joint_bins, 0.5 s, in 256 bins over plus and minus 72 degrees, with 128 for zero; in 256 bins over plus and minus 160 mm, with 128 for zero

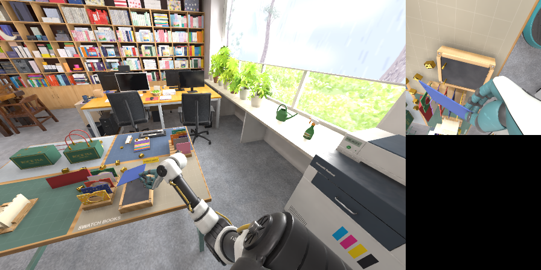R joints 18 11 107 41 -83 160, 580 -184 187, 81 58 -7, -14 7 -99, 0, tips 16 39 125, 24 54 126, 7 53 125, -10 41 61, -22 40 55. Torso joints 428. Base. Head -46 32. Camera 56 -68 712, 59 -60 -54, -72 -70 0

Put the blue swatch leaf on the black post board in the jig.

112 123 121 130 161 115 0 128 128 128 128 128 128 128 128 128 128 128 128 128 128 128 128 128 128 128 128 128
